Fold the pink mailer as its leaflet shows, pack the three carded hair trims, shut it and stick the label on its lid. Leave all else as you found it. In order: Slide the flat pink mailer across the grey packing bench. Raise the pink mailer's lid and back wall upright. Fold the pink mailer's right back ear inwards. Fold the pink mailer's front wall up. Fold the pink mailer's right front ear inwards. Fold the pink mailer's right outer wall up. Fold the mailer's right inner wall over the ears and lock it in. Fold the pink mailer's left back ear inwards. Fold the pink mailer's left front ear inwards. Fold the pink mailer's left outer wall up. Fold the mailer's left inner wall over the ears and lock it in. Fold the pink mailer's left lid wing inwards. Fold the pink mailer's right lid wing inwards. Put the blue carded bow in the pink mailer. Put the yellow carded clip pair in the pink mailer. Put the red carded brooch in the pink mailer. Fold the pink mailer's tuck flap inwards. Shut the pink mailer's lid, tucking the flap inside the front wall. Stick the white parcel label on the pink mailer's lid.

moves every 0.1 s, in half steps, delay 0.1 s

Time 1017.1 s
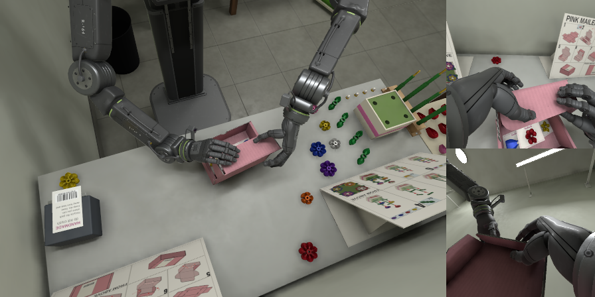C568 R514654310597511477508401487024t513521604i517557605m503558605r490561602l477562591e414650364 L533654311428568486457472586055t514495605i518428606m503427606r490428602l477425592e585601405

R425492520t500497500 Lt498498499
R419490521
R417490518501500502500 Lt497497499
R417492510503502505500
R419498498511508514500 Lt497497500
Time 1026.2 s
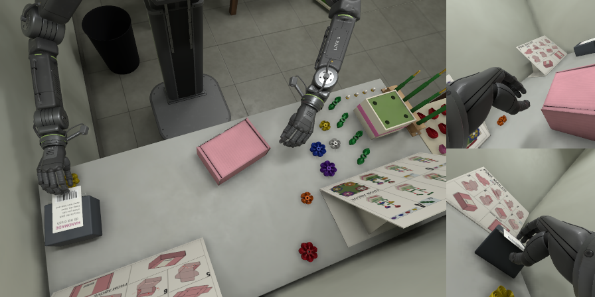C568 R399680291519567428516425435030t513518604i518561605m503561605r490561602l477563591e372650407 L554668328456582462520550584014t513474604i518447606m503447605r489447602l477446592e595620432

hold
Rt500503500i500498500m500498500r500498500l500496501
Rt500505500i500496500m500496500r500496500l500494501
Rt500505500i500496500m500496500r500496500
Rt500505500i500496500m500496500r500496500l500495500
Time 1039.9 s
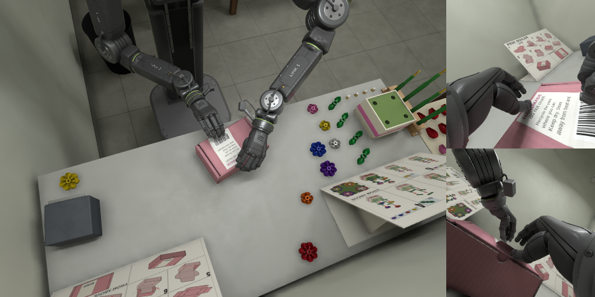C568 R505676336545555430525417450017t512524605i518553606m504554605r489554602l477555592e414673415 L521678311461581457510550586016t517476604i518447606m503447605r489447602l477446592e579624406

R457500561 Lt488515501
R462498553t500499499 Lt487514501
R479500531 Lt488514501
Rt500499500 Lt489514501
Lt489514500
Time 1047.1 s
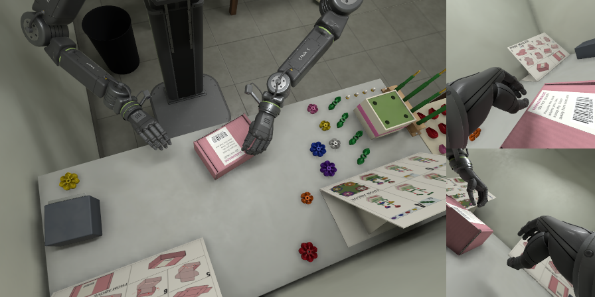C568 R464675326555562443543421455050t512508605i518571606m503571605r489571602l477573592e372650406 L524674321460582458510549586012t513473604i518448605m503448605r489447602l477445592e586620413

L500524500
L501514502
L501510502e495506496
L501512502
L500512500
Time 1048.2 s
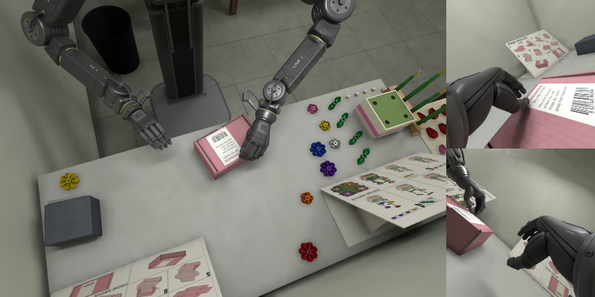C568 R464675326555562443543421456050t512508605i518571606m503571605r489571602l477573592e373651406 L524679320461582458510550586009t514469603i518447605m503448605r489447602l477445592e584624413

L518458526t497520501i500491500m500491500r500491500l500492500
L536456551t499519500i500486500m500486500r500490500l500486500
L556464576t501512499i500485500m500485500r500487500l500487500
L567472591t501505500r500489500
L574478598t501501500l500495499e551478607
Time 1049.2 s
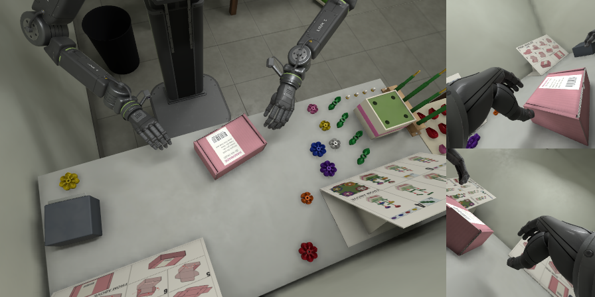C568 R464675326555562443543421456050t512508605i518571606m503571605r489571602l477573592e372650406 L544668347461582457510550586051t512492605i518430605m503429605r489429603l477428591e600613443

L552488571
hold
hold
hold
hold
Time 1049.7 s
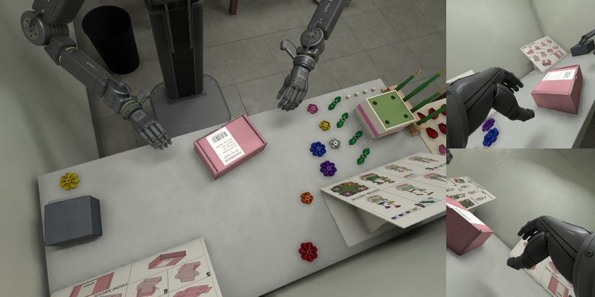C568 R464674326555562443543421456050t512508605i518571606m503571605r489571602l477573592e373650406 L553666360461582457510550586051t512492605i518430605m503429605r489429603l477428591e601612460

hold
hold
hold
L498498504
hold
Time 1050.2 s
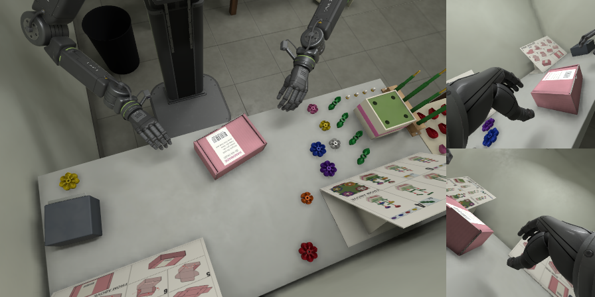C568 R464675326555562443543421456050t512508605i518571606m503571605r489571602l477573592e373650406 L553666360461582457510550586051t512492605i518430605m503429605r489429603l477428591e601612460

hold
hold
hold
hold
hold
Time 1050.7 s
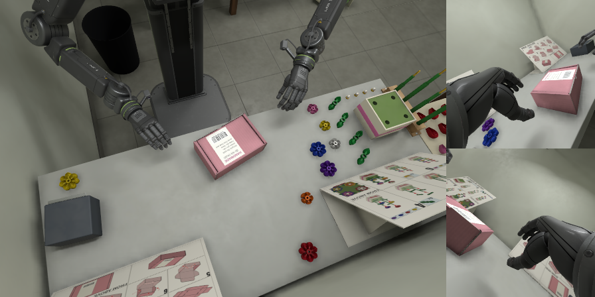C568 R464675326555562443543421456050t512508605i518571606m503571605r489571602l477573592e373650406 L553666360461582457510550586051t512492605i518430605m503429605r489429603l477428591e601612461

hold
hold
hold
hold
hold
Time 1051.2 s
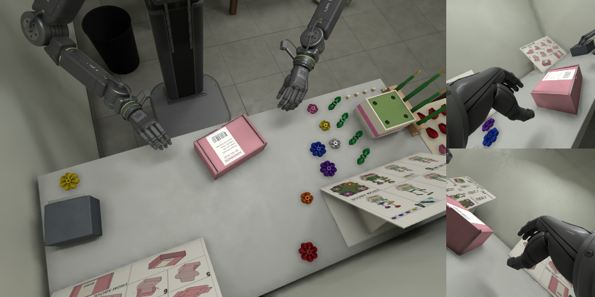C568 R464675326555562443543421456050t512508605i518571606m503571605r489571602l477573592e373650406 L553666360461582457510550586051t512492605i518430605m503429605r489429603l477428591e601612461

done
